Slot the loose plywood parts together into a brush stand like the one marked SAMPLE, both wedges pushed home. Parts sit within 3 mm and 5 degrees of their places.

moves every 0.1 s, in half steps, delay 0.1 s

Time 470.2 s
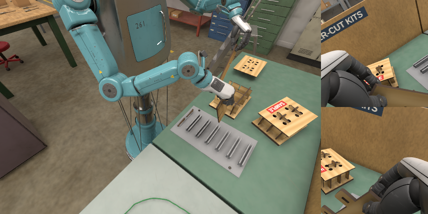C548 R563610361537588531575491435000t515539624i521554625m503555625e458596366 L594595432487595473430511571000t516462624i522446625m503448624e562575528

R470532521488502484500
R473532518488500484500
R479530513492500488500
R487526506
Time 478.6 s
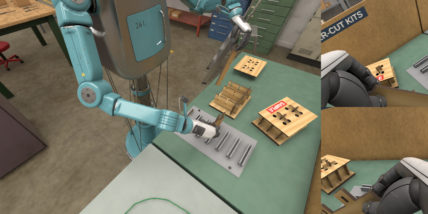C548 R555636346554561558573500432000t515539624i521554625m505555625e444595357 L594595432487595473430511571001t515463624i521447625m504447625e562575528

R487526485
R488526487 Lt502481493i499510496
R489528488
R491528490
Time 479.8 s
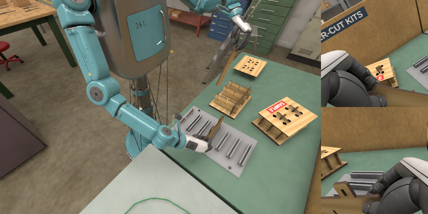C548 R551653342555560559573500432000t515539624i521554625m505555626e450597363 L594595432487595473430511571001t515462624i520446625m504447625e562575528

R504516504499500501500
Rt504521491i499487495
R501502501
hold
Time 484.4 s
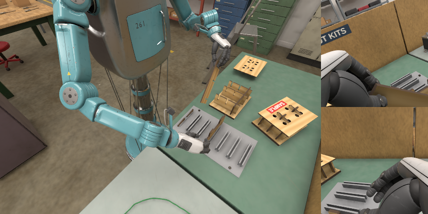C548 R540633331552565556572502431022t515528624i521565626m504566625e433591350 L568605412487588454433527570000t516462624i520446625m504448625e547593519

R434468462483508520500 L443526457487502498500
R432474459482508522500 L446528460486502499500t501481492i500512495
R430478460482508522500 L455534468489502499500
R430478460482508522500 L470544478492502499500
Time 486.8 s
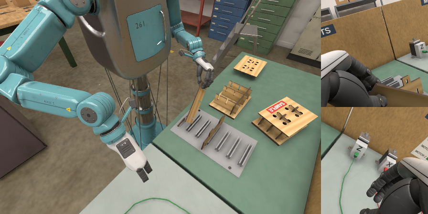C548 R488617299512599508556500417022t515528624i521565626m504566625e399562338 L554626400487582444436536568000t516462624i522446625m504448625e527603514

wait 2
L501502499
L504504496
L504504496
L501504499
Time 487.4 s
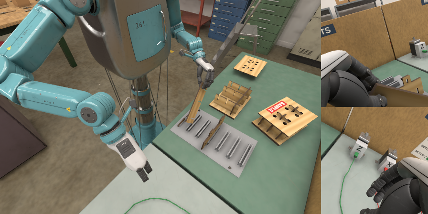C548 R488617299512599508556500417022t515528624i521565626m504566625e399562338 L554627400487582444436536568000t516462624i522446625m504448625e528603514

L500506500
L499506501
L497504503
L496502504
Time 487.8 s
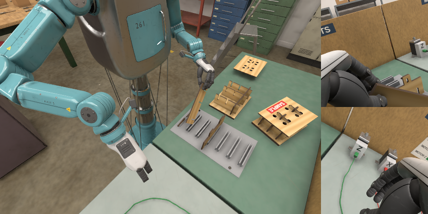C548 R488617299512599508556500417022t515528624i521565626m504566625e399562338 L554628400487582444436536568000t516462624i522446625m504448625e528603513

L496500504
L496500504
L496502504
L496502504
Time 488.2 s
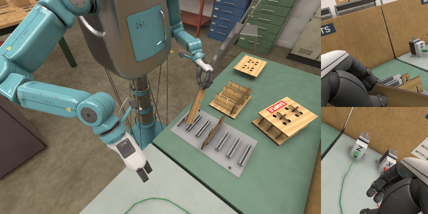C548 R488617299512599508556500417022t515528624i521565626m504566625e399562338 L553628400487582444436536568000t516462624i522446625m504448625e527603514

Lt502481493
hold
hold
L503502500501500501500
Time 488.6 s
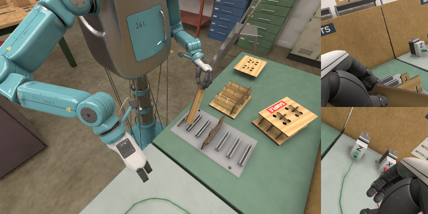C548 R488617299512599508556500417022t515528624i521565626m504566625e399562338 L553628401487582444436536568000t516462624i522446625m504448625e526603515

L503504500501498504500
L504504499502498506500
L507502496504498507500
L509500495504500507500
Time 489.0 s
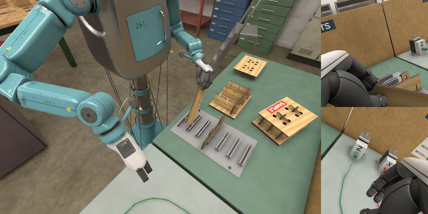C548 R488617299512599508556500417022t515528624i521565626m504566625e399562338 L553629401486582445434533567000t516462624i522446625m504448625e526603514

L510498494505500506500
L509498492505500506500
L509498492505500506500
L509500492505500506500
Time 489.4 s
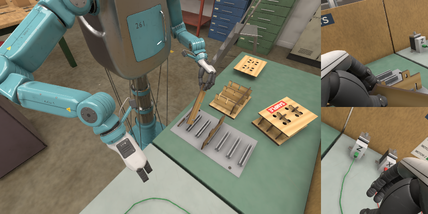C548 R488617299512599508556500417022t515528624i521565626m504566625e399562338 L555629399481584448432527568000t516462624i522446625m504448625e530603512

L509500492505500506500
L507500493505500506500
L509500492505500506500
L509502492505500506500
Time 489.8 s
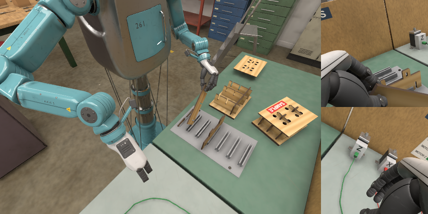C548 R488617299512599508556500417022t515528624i521565626m504566625e399562338 L557629398478585452431522569000t516462624i522446625m504448625e533603509

L509502492505500506500
L507502493505500506500
L509500492504500504500
L507502493504500504500
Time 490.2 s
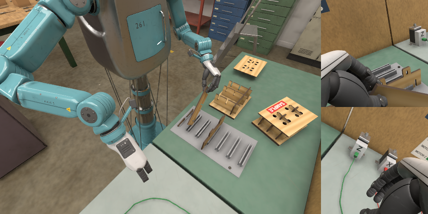C548 R488617299512599508556500417022t515528624i521565626m504566625e399562338 L559630396474586455430516570000t516462624i522446625m504448625e536603506

L507504493504500504500
L506506495
L506508495501500501500
L504508496501500501500
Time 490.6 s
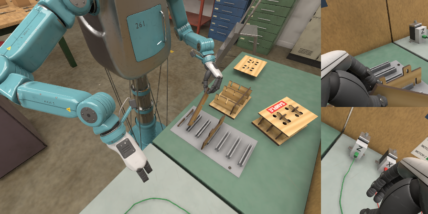C548 R488617299512599508556500417022t515528624i521565626m504566625e399562338 L560631395472586457430513570000t516462624i522446625m504448625e538603503

L504508496503500503500
L503506497
Li498511496
hold
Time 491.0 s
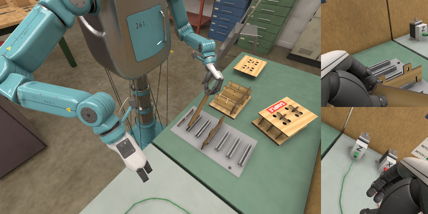C548 R488617299512599508556500417022t515528624i521565626m504566625e399562338 L561632395471586458430511571000t516462624i522446625m504448625e539603502

hold
L501504501497500503500
L503510503494500505500
L505516506490500509500
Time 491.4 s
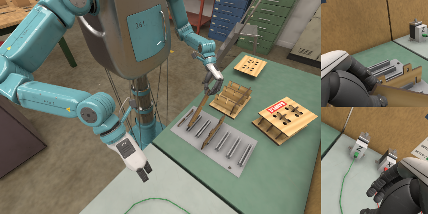C548 R488617299512599508556500417022t515528624i521565626m504566625e399562338 L561633395470585457430511570000t516463624i521446626m504448625e539602502

L507520507487502512500
L507524507487502512500
L505524506487500512500
L505524506487500512500
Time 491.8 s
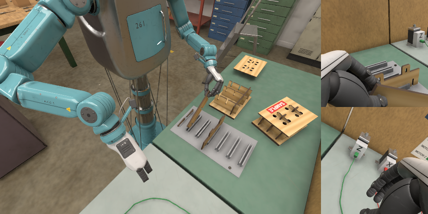C548 R488617299512599508556500417022t515528624i521565626m504566625e399562338 L562636396464579451430512570000t516463624i521446626m504448625e541601506

L505526506488500511500
L509528508493500507500
L508528509
L507528507
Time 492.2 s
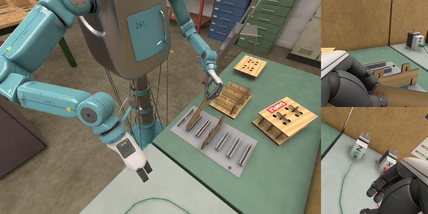C548 R488617299512599508556500417022t515528624i521565626m504566625e399562338 L563642397458572444429512569000t516463624i521446625m504448625e544599508

L504530504
L501532501
L499532499
L495532494
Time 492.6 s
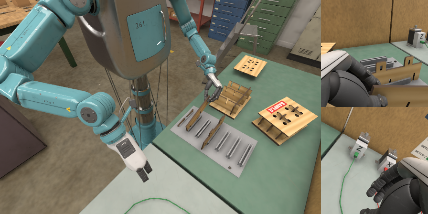C548 R488617299512599508556500417022t515528624i521565626m504566625e399562338 L564649398458572444429512569000t516462624i521446626m504448625e546598508

L493530493
L491528490
L489526488
L489522488
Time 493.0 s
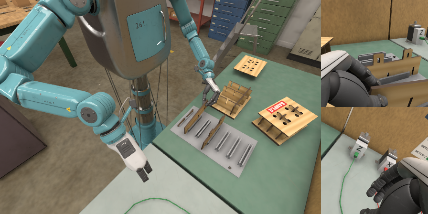C548 R488617299512599508556500417022t515528624i521565626m504566625e399562338 L562654396458572444429512569000t517462624i521446626m504448625e546599505

L492518491
L495510494
hold
hold
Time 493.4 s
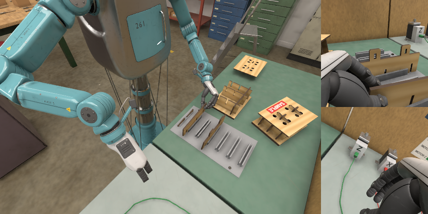C548 R488617299512599508556500417022t515528624i521565626m504566625e399562338 L561658394458572444429512569000t517462624i521446626m504448625e546600502

hold
L501502501
L501506501
L503510503
L503512500t500482493i499512495
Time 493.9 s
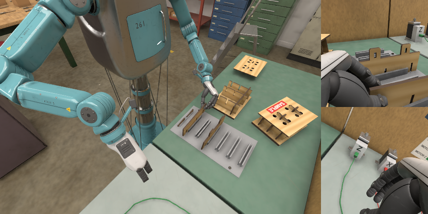C548 R488617299512599508556500417022t515528624i521565626m504566625e399562338 L561658394458572444429512569000t517462624i521446626m504448625e546600502

L503512500
L501510501
L501510501
L501510501
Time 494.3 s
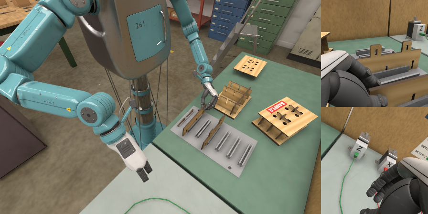C548 R488617299512599508556500417022t515528624i521565626m504566625e399562338 L561661395458572444429512569000t517463624i522447625m504448625e548599501

L503508503
hold
L501502501500500500500
L500502500
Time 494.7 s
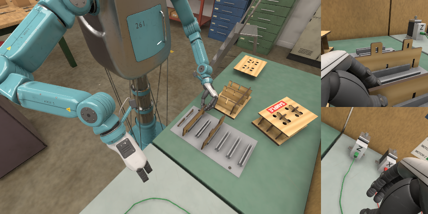C548 R488617299512599508556500417022t515528624i521565626m504566625e399562338 L561662395458572444429512569000t517462624i522447625m504448625e551597500

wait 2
Lt500490497i499506498m500504498
Lt499500500i500501500m500501500
Lt500501500i500499500m500499500
Lt500501500i500498500m500498500
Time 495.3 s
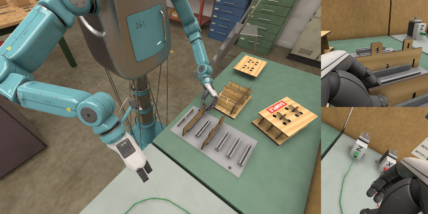C548 R488617299512599508556500417022t515528624i521565626m504566625e399562338 L561662395458572444429512569002t517464625i522446626m504447625e551597500

Lt500501500m500497500
Lt500502500i500497500m500497500
Lt499506500i500493500m500492500
Li499494500
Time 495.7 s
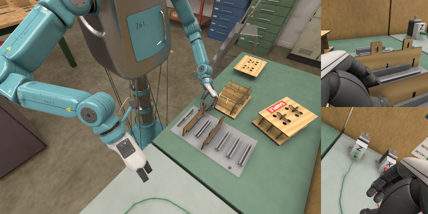C548 R488617299512599508556500417022t515528624i521565626m504566625e399562338 L561662395458572444429512569008t517466625i522443626m504444625e551597500

Lt499502500
hold
hold
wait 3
L499492499
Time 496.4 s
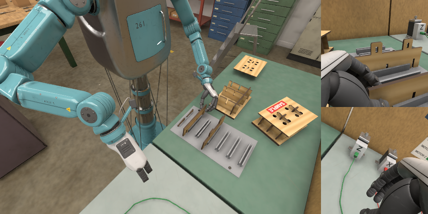C548 R488617299512599508556500417022t515528624i521565626m504566625e399562338 L561662395458572444429512569016t516469625i521438626m504438625e551597500

L499482499
L499468501
L497456500
L491456490503500497500
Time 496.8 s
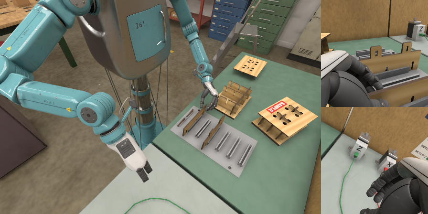C548 R488617299512599508556500417022t515528624i521565626m504566625e399562338 L561658395458572444429512569016t516469625i521438626m504438625e547599502

L480464478510498494500
L468478464519496491500
L459488454525494489500
L455490449526494487500e449518433
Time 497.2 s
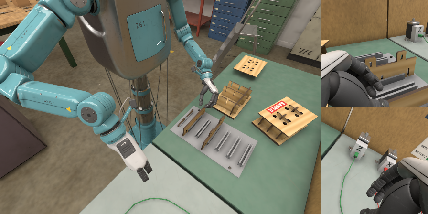C548 R488617299512599508556500417022t515528624i521565626m504566625e399562338 L557651391461577449428510569016t516469625i521438626m504438625e535604499

L456490448526496487500e475508436
L460490452525496489500e491502439
L463492458522496489500e495498443
L473494470516496491500e500496457
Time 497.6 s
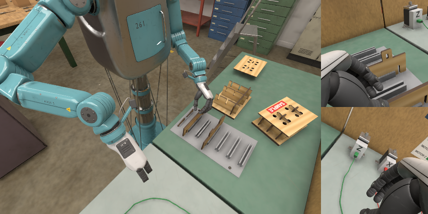C548 R488617299512599508556500417022t515528624i521565626m504566625e399562338 L548650381470588464426503568016t516469625i521438626m504438625e528607486

L483496481509498495500e503496473
hold
hold
hold
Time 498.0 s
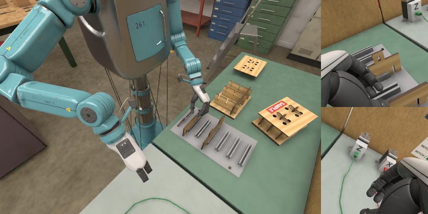C548 R488617299512599508556500417022t515528624i521565626m504566625e399562338 L545649376474592470425501566016t516469625i521438626m504438625e528606480

hold
L496508496501500499500
L495518494e510498494
L492526491501502501500e517496493
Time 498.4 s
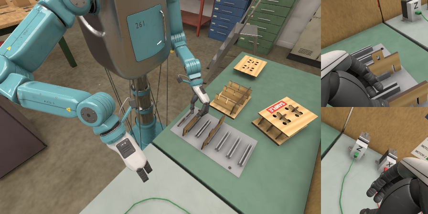C548 R488617299512599508556500417022t515528624i521565626m504566625e399562338 L544650376474592471425500566016t516469625i521438626m504438625e528606479

L492532491e510496491
L491534490e497498487
L491530490e492500488
L491524492
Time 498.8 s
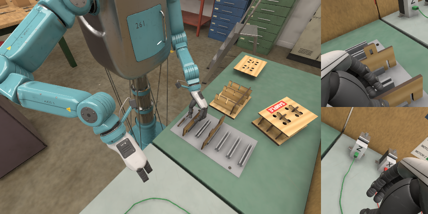C548 R488617299512599508556500417022t515528624i521565626m504566625e399562338 L542657374473592471426499567016t516469625i521438626m504438625e529605477

L495520494
L497512497
hold
hold
